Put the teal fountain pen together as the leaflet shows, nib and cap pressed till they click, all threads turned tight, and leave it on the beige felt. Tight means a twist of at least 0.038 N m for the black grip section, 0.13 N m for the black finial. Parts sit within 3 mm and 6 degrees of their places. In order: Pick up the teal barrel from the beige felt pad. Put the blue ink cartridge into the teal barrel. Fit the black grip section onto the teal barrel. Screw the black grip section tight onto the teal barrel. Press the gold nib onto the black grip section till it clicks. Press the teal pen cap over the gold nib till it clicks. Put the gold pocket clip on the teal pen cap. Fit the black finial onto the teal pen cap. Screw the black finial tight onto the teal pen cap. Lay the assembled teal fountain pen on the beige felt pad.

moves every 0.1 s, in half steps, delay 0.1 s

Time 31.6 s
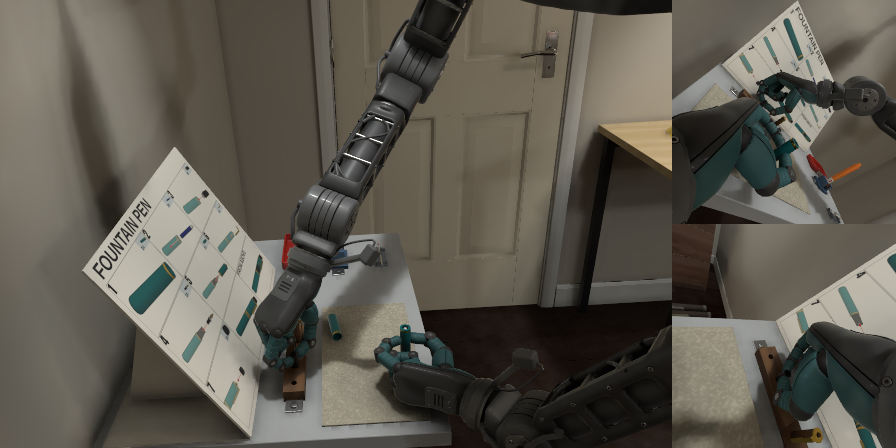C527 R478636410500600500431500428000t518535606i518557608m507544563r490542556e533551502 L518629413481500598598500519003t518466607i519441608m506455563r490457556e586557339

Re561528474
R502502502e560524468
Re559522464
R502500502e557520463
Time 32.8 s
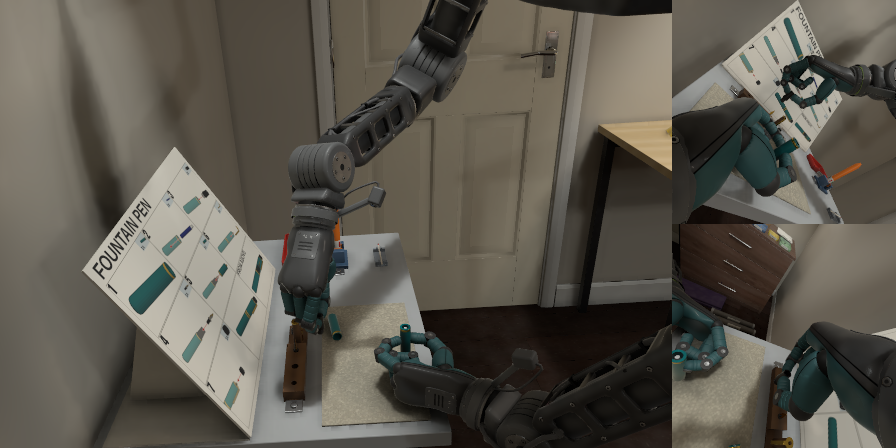C527 R490618410499600500481500402000t518535606i518557608m507544563r490542556e541552507 L518630413481500598598500519003t519466607i518441608m506455563r490457556e585558339

R559488499500404498500e440478493
R559496499499404496500
R556500497499404496500
R552502498502404498500t500507497i502489493m500501500r500501499
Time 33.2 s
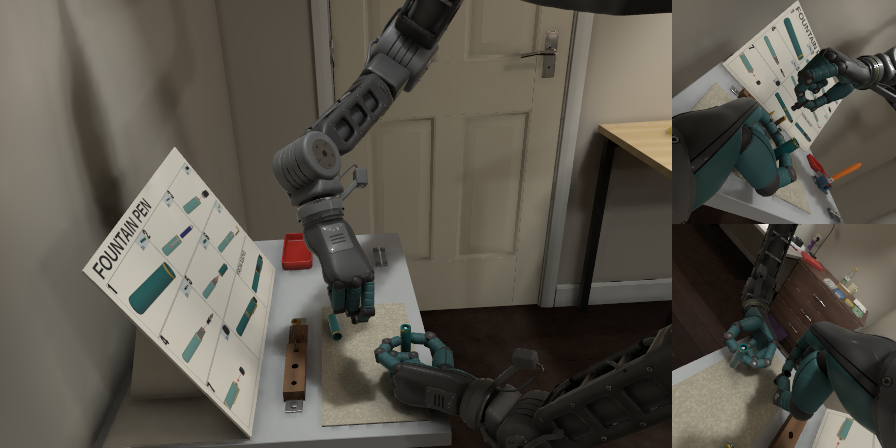C527 R502616410500600500548500412000t518535606i518557608m507544563r490542556e529546507 L518630413481500598598500519003t519466607i518441608m506455563r490457556e585557339

R550502498502402500500
R548502498500404500500
R546504499502404498500
R544506499502406498500
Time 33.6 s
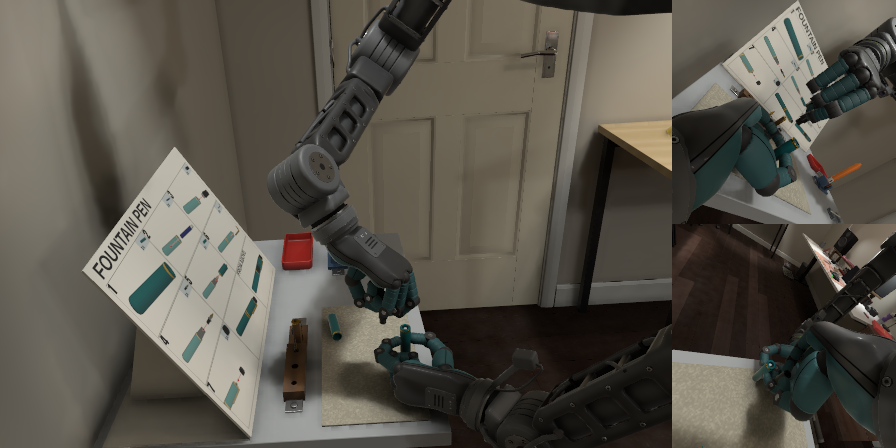C527 R513617410499600499593500463001t517535606i518556608m507545563r490543555e519545498 L518630413481500598598500519003t519466607i518441608m506455563r490457556e585557339

R532508497502418500500
R518512499502434500500
R506508499502460500500
R502504500
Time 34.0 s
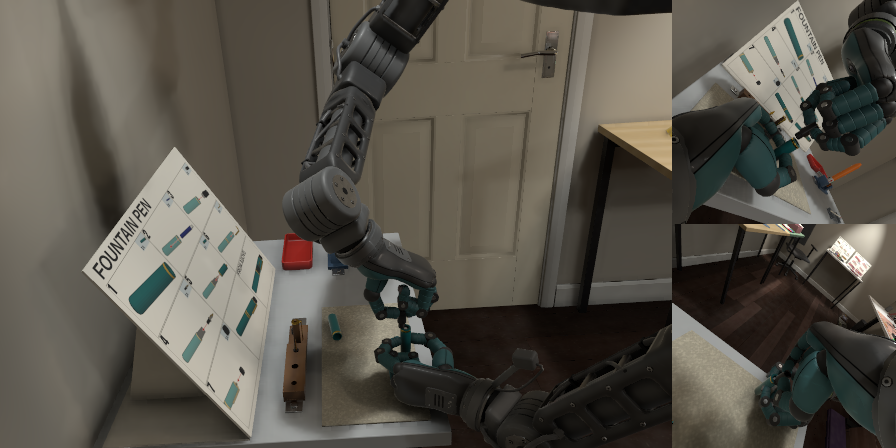C527 R519619410500600500599500516001t517535606i518556608m507545563r490543555e513544485 L518630413481500598598500519003t519466607i518441608m506455563r490457556e585557339

hold
hold
hold
hold
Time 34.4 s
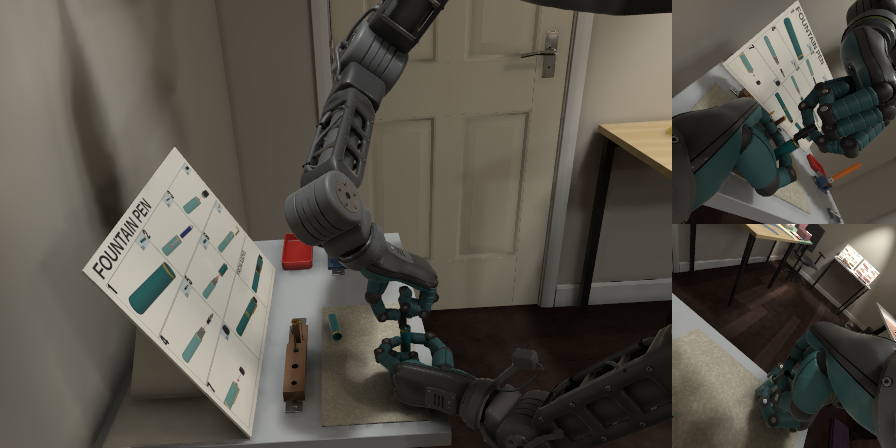C527 R519619410500600500598500519001t517535606i519556608m507545563r490543555e512544483 L518630413481500598598500519003t519466607i518441608m506455563r490457556e585557339

hold
R500500498
Lt499495497i501506497
hold
hold
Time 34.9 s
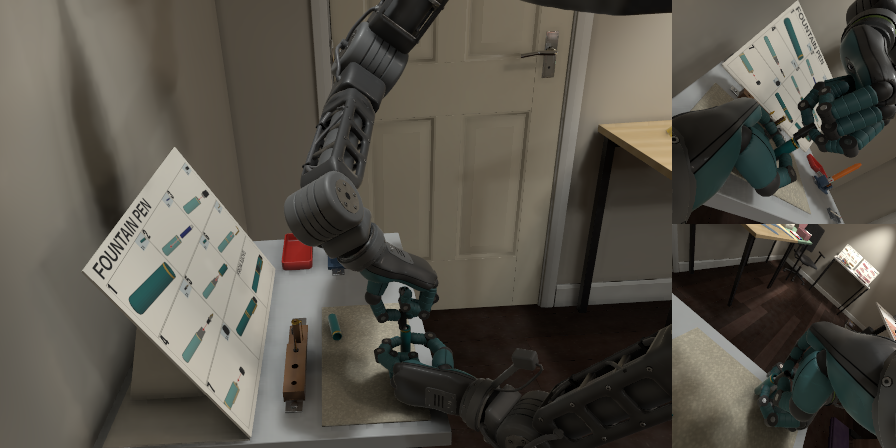C527 R519619409500600500598500519001t517535606i519556608m507545563r490543555e512544483 L518630413481500598598500519003t519466607i519441608m506455563r490457556e585557339

R505496503499500494500
R507494507496500490500
R505496507
hold
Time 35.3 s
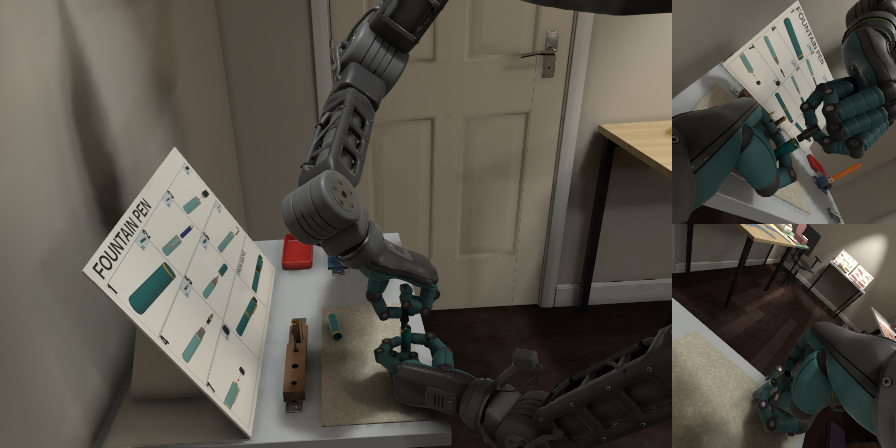C527 R519618410503600499598497519001t517535606i519556608m507545563r490543555e513544484 L518630413481500598598500519003t519466606i519442608m506455563r490457556e585557339

hold
hold
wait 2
Rt501511495i503487490e486490498
Rt501512495i503486490e465472496
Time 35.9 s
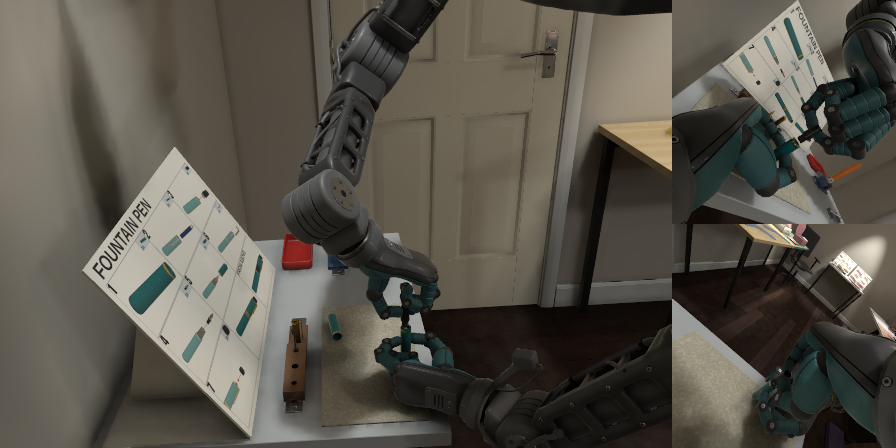C527 R520618410504600499598496519001t517535606i519556608m507545563r490543555e513544484 L518630413481500598598500519003t519466606i519442608m506455563r490457556e585558339

Rt501513494i503485489e450458492
R500500498500500498500e447452488
Re451452484
Re454450481
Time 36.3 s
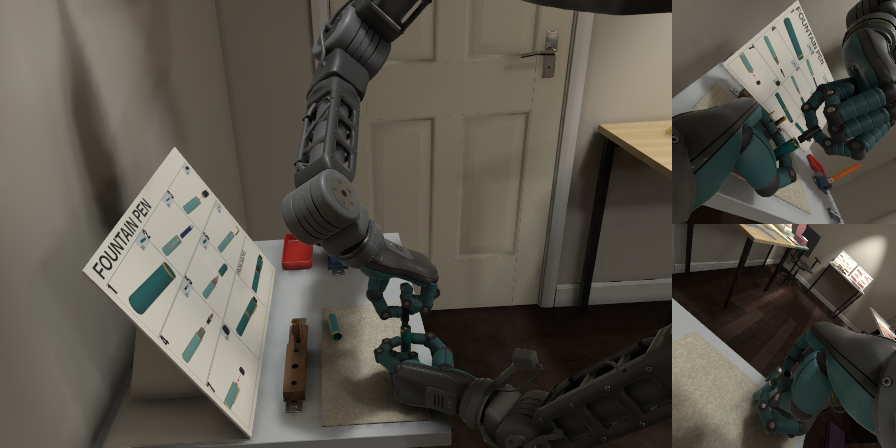C527 R520618410504600499598496519001t517535606i519556608m507545563r490543555e504536483 L518630413481500598598500519003t519466606i519442608m506455563r490457556e585558339

Re456448479
Re459448474
Re468456475
R500502500
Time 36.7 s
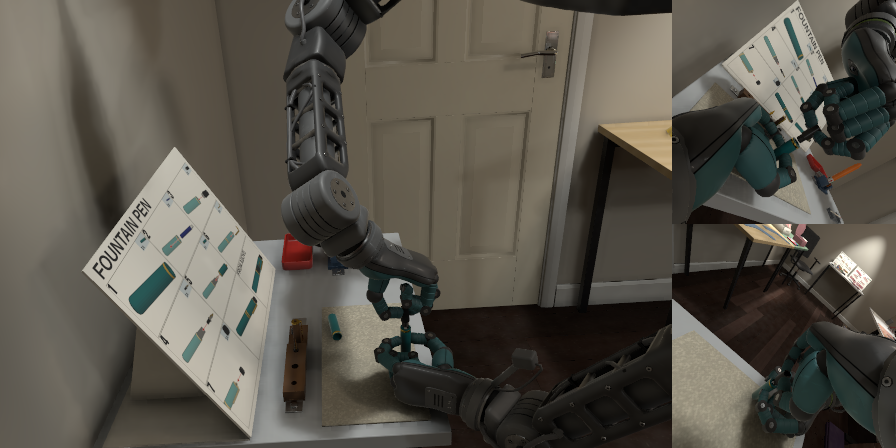C527 R520618410505600499598496519001t517535606i519556608m507545563r490543555e495526478 L518630413481500598598500519003t519466606i519442608m506455563r490457556e585558339

R502504500
R502506502
R500508500
R500510500
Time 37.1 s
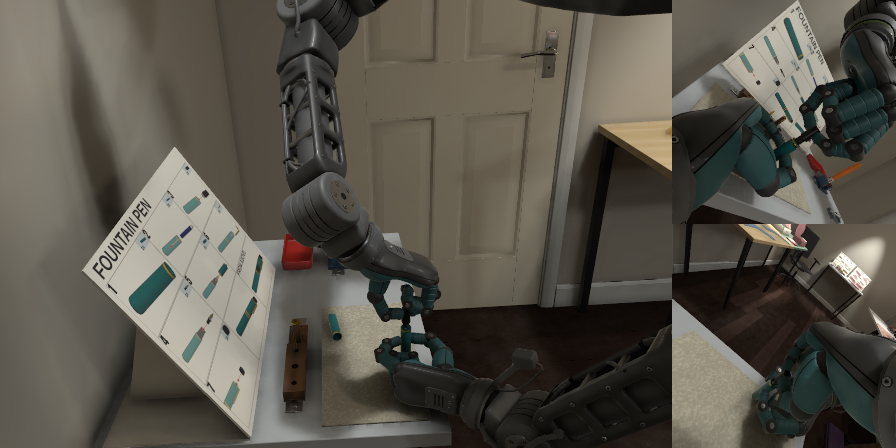C527 R520619410505600499598495519001t517535606i519556608m507545563r490543555e493523476 L518630413481500598598500519003t519466606i519442608m506455563r490457556e585558339

R502508500500512500500
R500504500500554500500e504502550
R498504502500592500500
R497504507500612500500e522500610
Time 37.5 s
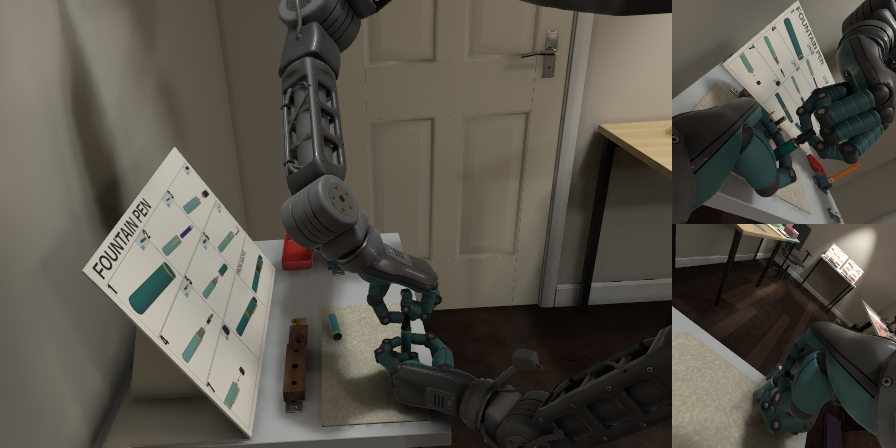C527 R520620410505600498600496503001t517535606i520556608m507545563r490543555e494524480 L518630412481500598598500519003t519467606i519442608m506455563r490457556e586558339

R499502506498610500500t503513494 L502502500
R499502504498596500500
R499504504498584500500
R500504502500578500500
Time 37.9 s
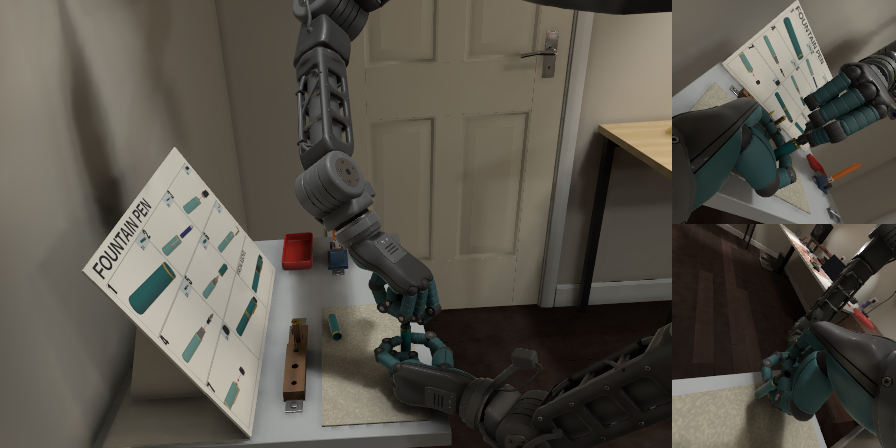C527 R519620411502600496576496435001t517535606i520556608m507545563r490543555e498524500 L518630413481500598598500519003t518467606i519442608m506455563r490457556e585557339

R503502504498570500500
R505502503498564500500
R505502503498562498500
R504502501500566500500 Lt498495498
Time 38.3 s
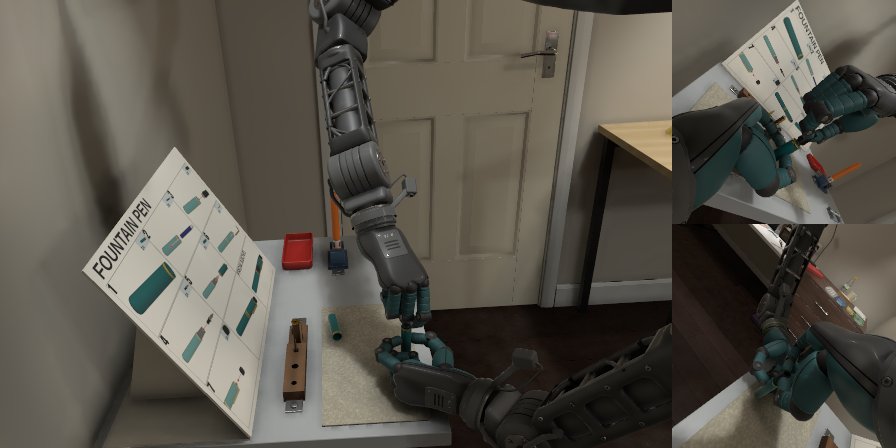C527 R519620411500600496534496406001t517535606i520556608m507545563r490543555e506526511 L518630413481500598598500519003t518467606i519442608m506455563r490457556e585557339

R503502504500572502500e625566547
R503504506500576502500e617554532
R501504506500580502500e608546515
R501502504500586502500
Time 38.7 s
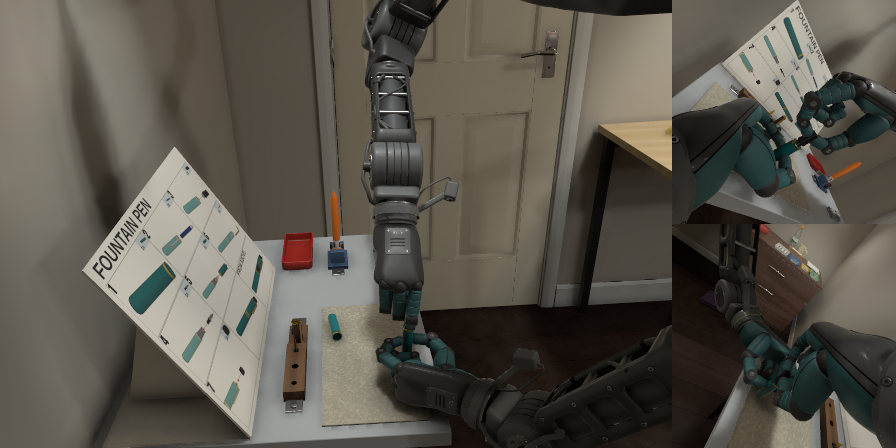C527 R519620411498600496485496401001t517535606i520556608m507545563r490543555e528538520 L519630413481500598598500519003t518467607i519442608m506455563r490457556e586558339

R505502503500592502500e633554483
R507502503500602502500
R503502504500610502500e633552434
R505504503500614502500
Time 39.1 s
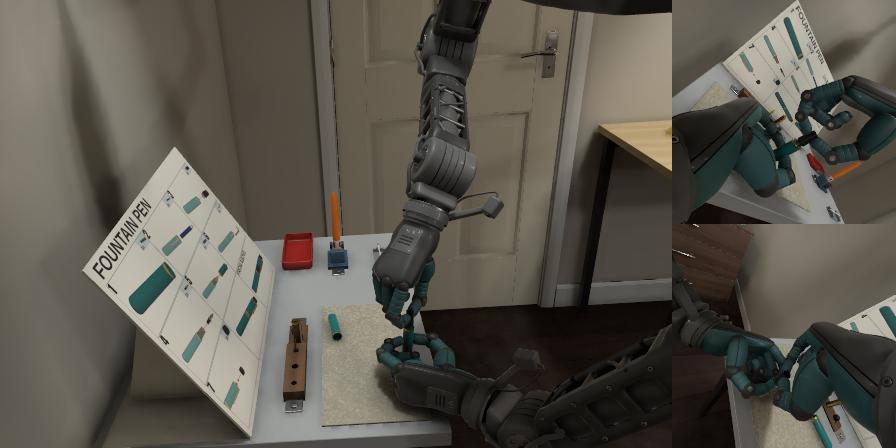C527 R519620411497600498429496430001t517535606i520556608m507545563r490543555e554549516 L519630413481500598598500519003t517467607i519442607m506455563r490457556e586557339

R504502501500616502500e604538392
R506502501502616502500
R506502499502616502500e560524371
R506502499502616502500
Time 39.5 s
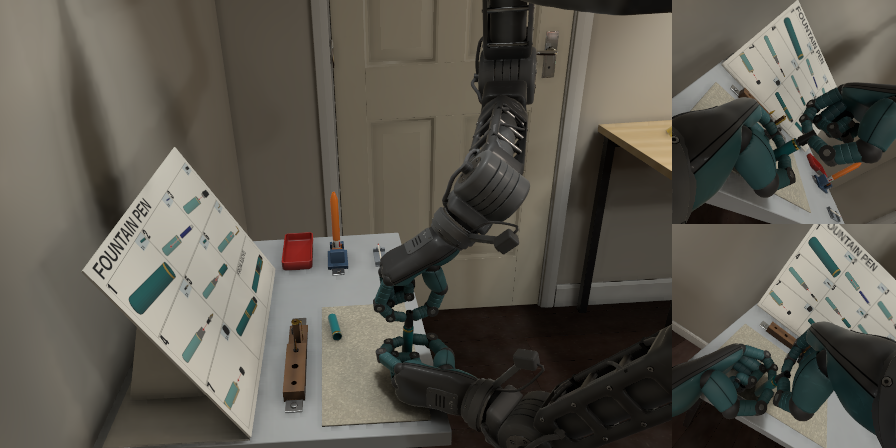C527 R520621412497600501400497504001t517535606i520556608m507545563r490543555e576557496 L518630413481500598598500519003t517467607i519442607m506455563r490457556e585557339

R504502499502608502500t502510496i501488493e528504370
R506502499502570500500t500504499i500496498
Rt500499500i499501500
Rt500496500i498503500
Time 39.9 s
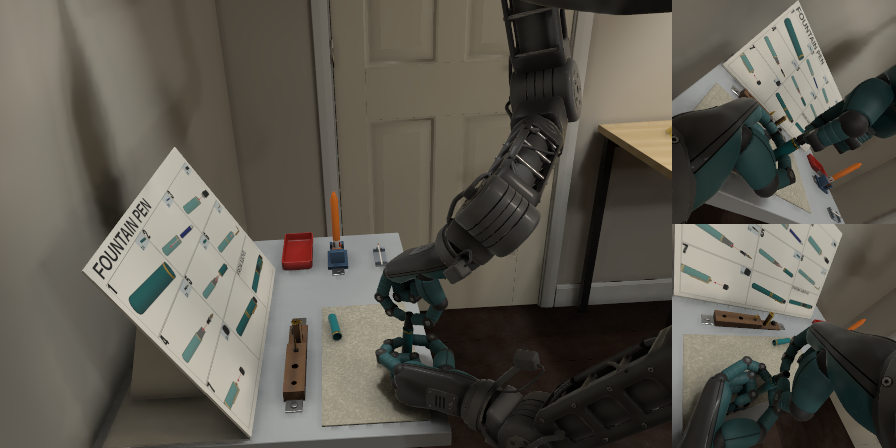C527 R520621411498600503426496568001t517535607i522556608m507545563r490543555e582558473 L518630412481500598598500519003t517467607i519443607m506455563r490457556e585557339

Rt500494501i499505499
Rt500492500i499511499m500499505r500498504
Rt500496500i498511500m500498507r500497506
R500500500i498505500m500498507r500497507 Lt500494497
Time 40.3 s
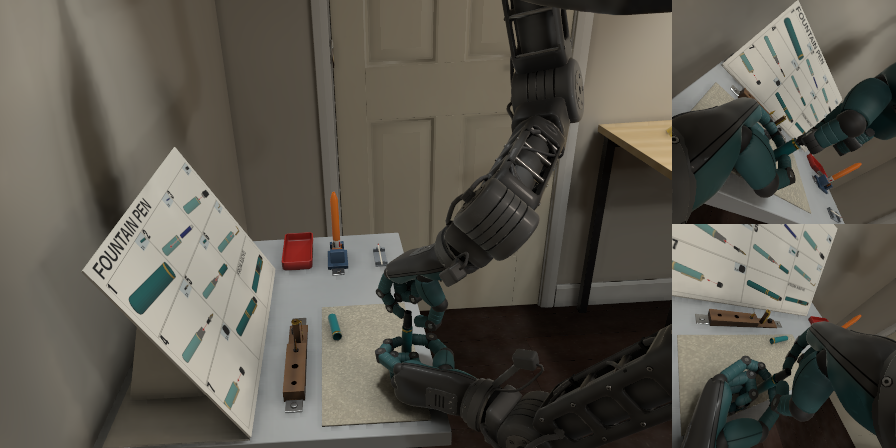C527 R521621412498600504428496569008t517530607i519560608m507545563r490543556e582558472 L518630413481500598598500519003t517467607i519442607m506455563r490457556e585557339

R500500500500494500500i499500500m500500506r500499506
R496500501500456500500i500498500r500500504
R494500503500414500500m499500503
R495500507500390500500r500500501e454494633
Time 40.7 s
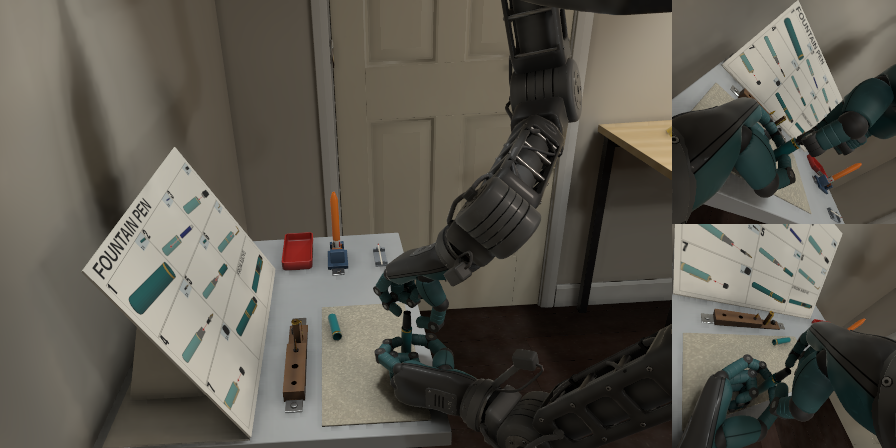C527 R521621411498600504425496566014t517527607i517568607m507543572r490540564e582558476 L518630413481500598598500519003t517467607i519442607m506455563r490457556e585557339

R496500503500386500500m500500501r500500501
R496500499500386500500e421474626
R498500498500386500500
R496500501498386498500
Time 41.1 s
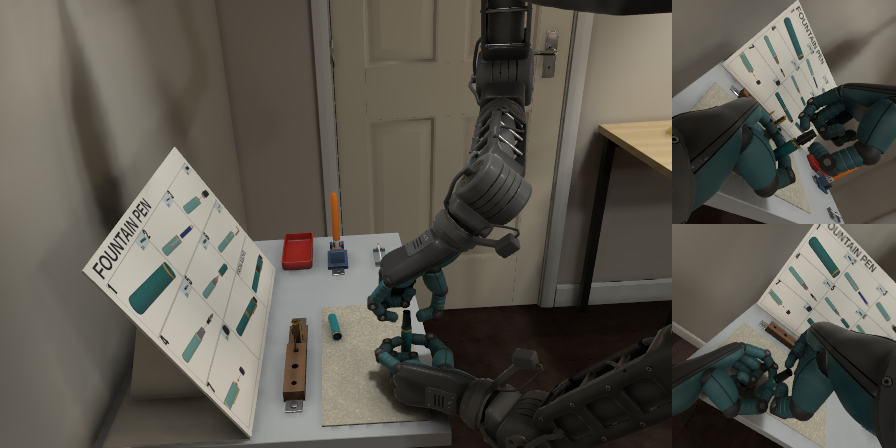C527 R520621412495600502401496484013t517527607i518567608m506543574r490540566e570556502 L518630413481500598598500519003t517467607i519442607m506455563r490457556e585557339

R498498498498386498500e379450582
R497498496498392498500
R498498498500400498500
R498500498500410498500e377446514
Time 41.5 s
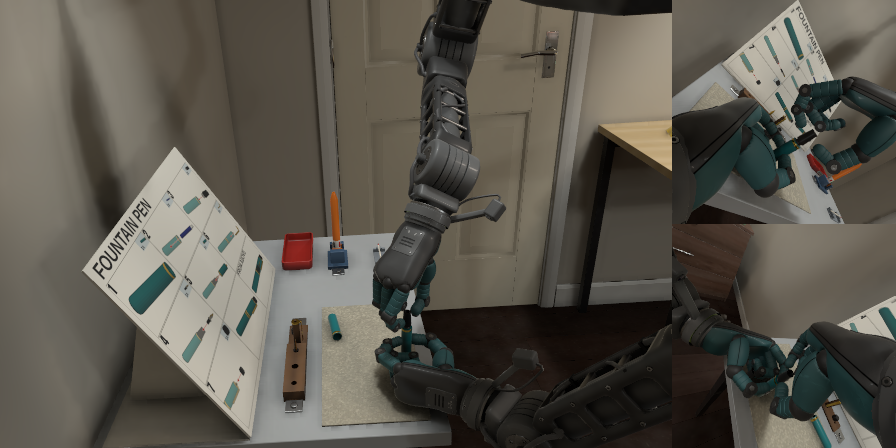C527 R519621411495600498443496418013t517527607i518567608m506544574r490540566e547546519 L518630413481500598598500519003t517467607i519442607m506455563r490457556e585558339

R498500498500418498500e392452497
R499500496499422496500e396452482
R499498496497426496500
R497498496498430498500e376432449
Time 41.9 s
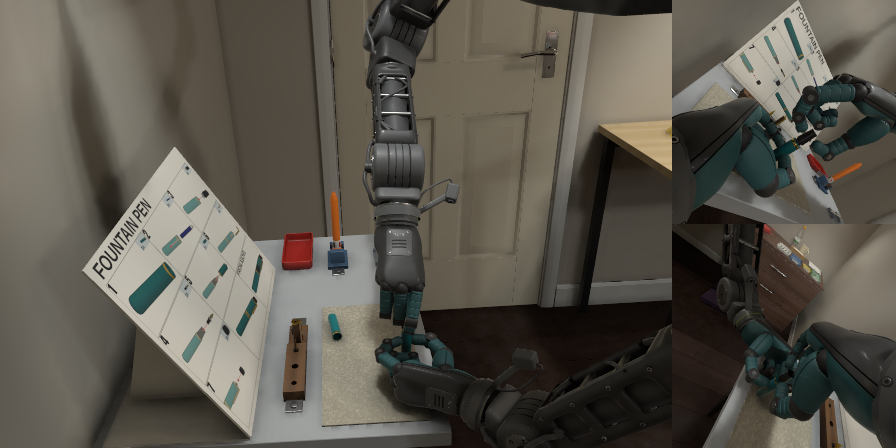C527 R520621411497600496500496400013t517527607i518567608m506544574r490540566e524536519 L518630413481500598598500519003t517467607i519442607m506455563r490457556e585558339

R498498498500434498500
R500500498502434498500e408442430
R496500499502430500500
R500500498502426500500
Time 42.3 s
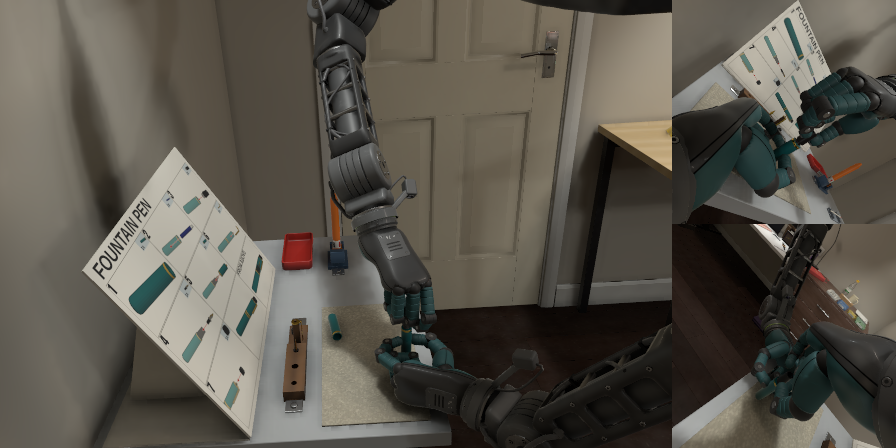C527 R519621411500600495547496412013t517527607i518567608m506544574r490540566e501523507 L518630413481500598598500519003t517467607i519442607m506455563r490457556e585557339

R504498497500420498500
R504498497500408498500
R504500497502394500500e476504403
R501500496502388500500e485508393
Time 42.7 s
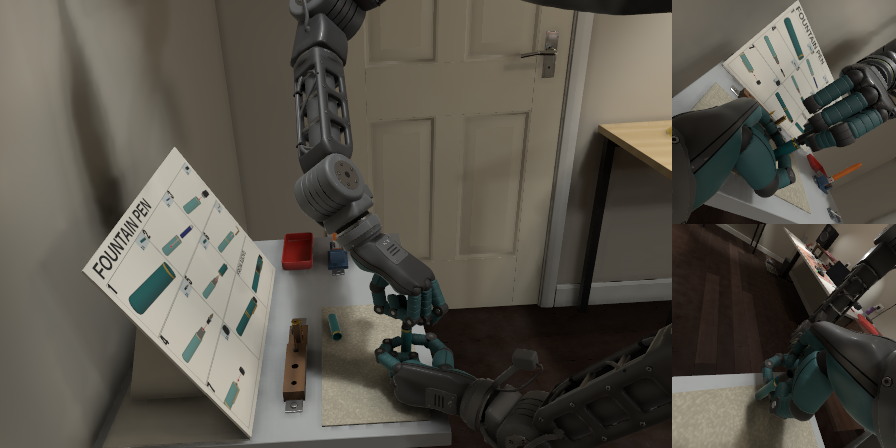C527 R520621411502600496583496445013t517527607i518567608m506544574r490540566e496523494 L518630413481500598598500519003t517467607i519442607m506455563r490457556e585557339

R502500498502396500500
R502500500502436500500
hold
hold
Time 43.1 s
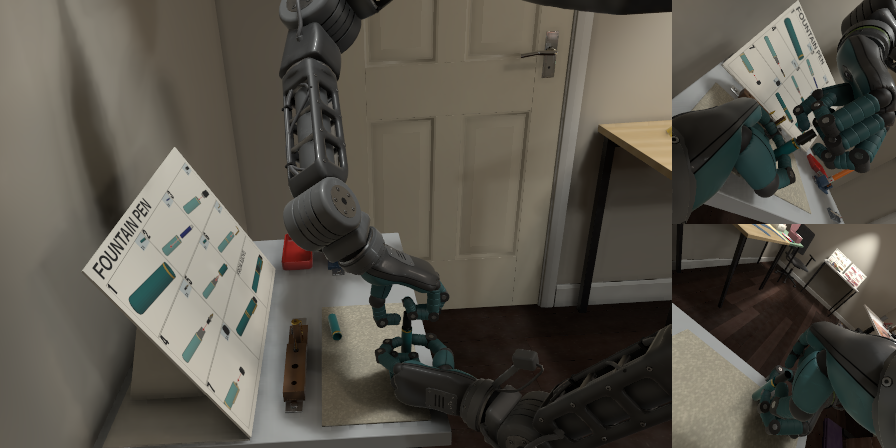C527 R521621410505600498599495515013t517527607i518567608m506544574r490540566e494524476 L518630413481500598598500519003t517467607i519442607m506455563r490457556e585557339

hold
hold
R500498500t500505499i500495500
hold
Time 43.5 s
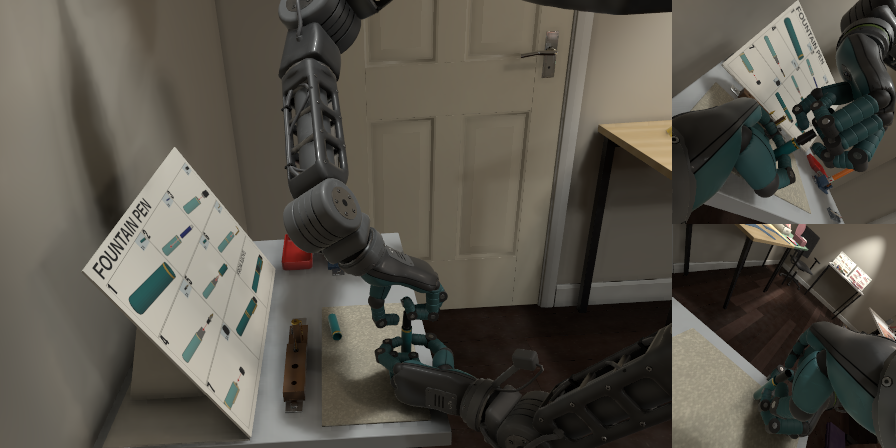C527 R520621410505600499598495519013t517527607i518567608m506544574r490540566e494524476 L518630413481500598598500519003t517467607i519442607m506455563r490457556e585557339

Rt500504500i500495500
Ri500495500
Rt500501500i500495500 Lt501494497
R500500500t500502500i500495500
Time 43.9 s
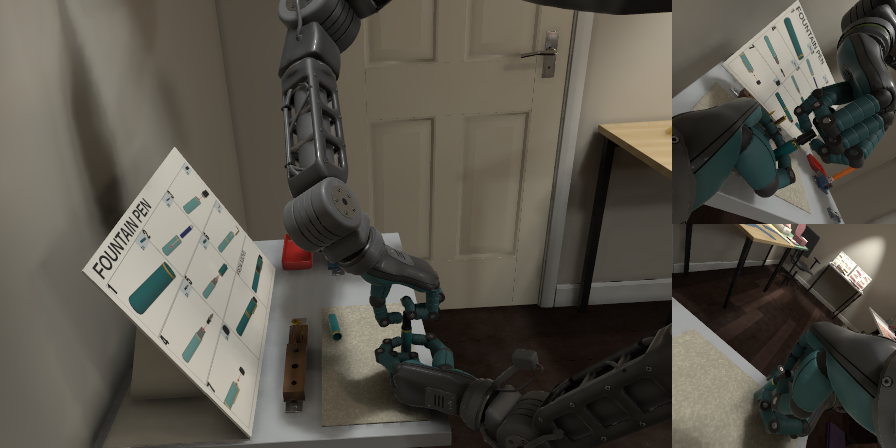C527 R520621410505600499598496519005t517532606i518561608m506544574r490540566e493524476 L518630413481500598598500519003t517467607i519442607m506455563r490457556e585557339

Rt500503500i500495500
Rt500504500i500495500
Rt501502498i501497498
Rt501507496i501493495m500500497r500500498
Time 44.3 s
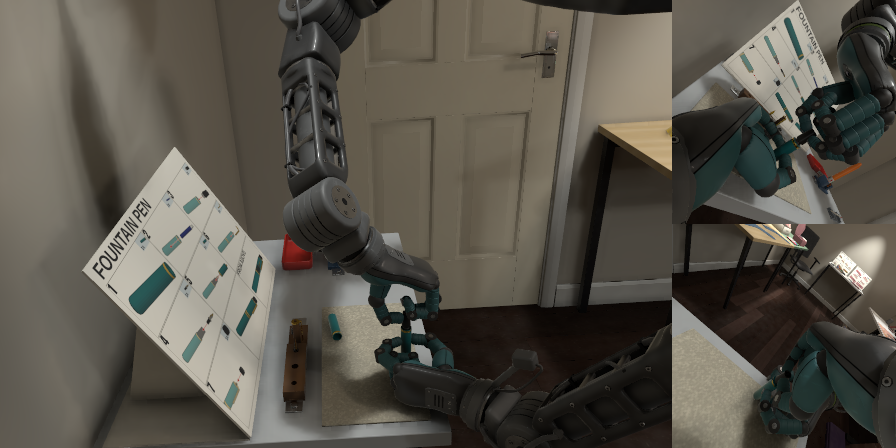C527 R520620410505600499598495519001t517534606i519556608m507544574r490540566e493524476 L518630413481500598598500519003t518467606i519442608m506455563r490457556e585557339

Rt502512493i503489492r500500497
Rt502513493i503488492m500500497r500500497
R500500500500506500500t502514493i503486492m500500497r500500497
R500500500498544500500m500500497r500500497
R498500500498586500500m500500497r500500497
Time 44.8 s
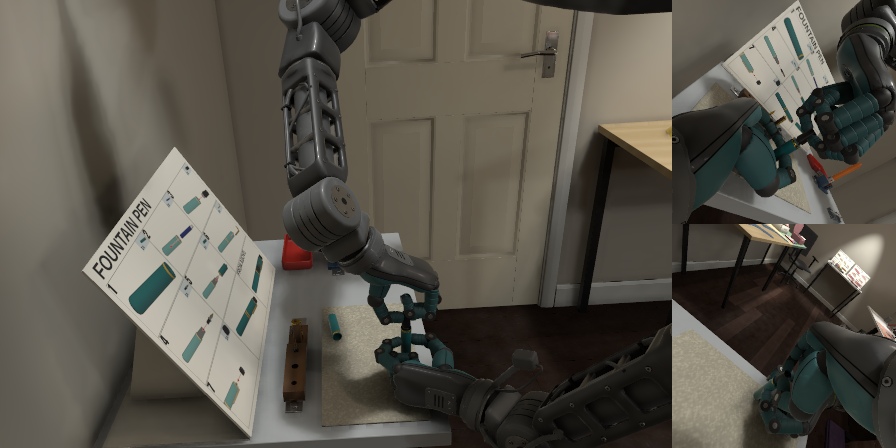C527 R520620410505600499599496514000t518534606i519556608m507544570r490540562e494524476 L518630413481500598598500519003t518467606i519442608m506455563r490457556e585557339

R497502507500608500500m500500497r500500497
R497502505500612500500e527502607
R496502503498604500500m500500497r500501498
R496502503498594500500e535502581
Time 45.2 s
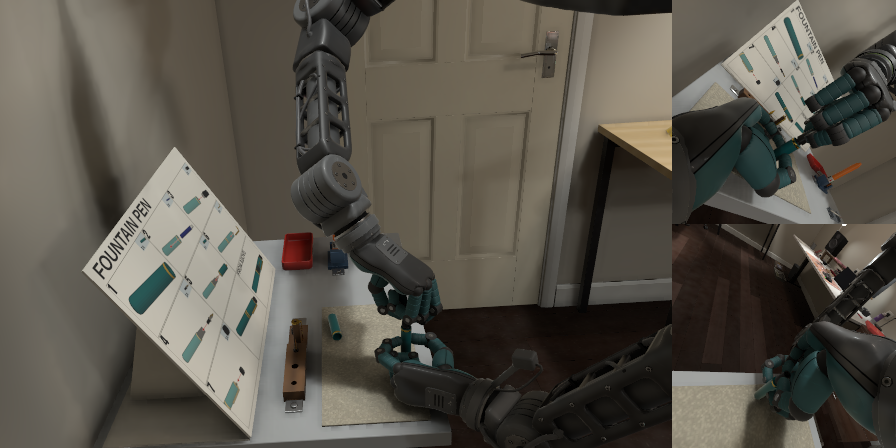C527 R520620410502600497582496443000t518534607i519556608m507544566r490540558e498525496 L518630413481500598598500519003t518467606i519442608m506455563r490457556e585558339

R499502504498586500500m500500497r500501498
R501502504498578500500
R502502502498572500500
R502502502500570500500t501515492m500501499r500502499
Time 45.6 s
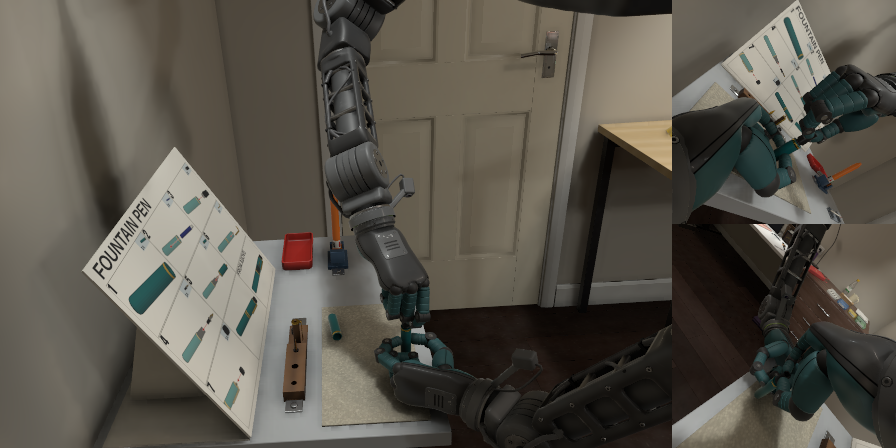C527 R519620411500600496542496409000t518534607i519556608m507544563r490541557e506527510 L518630413481500598598500519003t518467606i519442608m506455563r490457556e585558339

R503502504500574500500
R501502506500578502500
R501502508500580502500e629554520
R501502506500584502500e616544502
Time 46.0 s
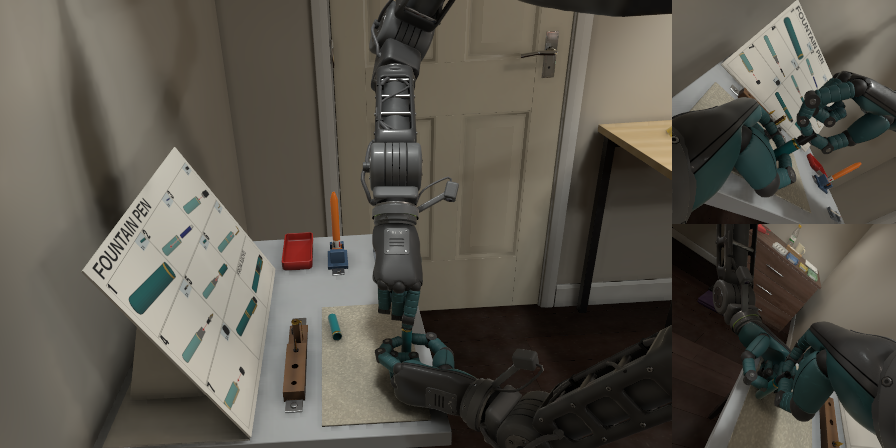C527 R519620411499600496483496401001t516535607i519556608m507545562r490543556e529539520 L518630413481500598598500519003t518467606i519442608m506455563r490457556e586558339

R499502504500590502500
R503502504500598502500e640550461
R505502503500608502500
R503502504503614504500e630544412
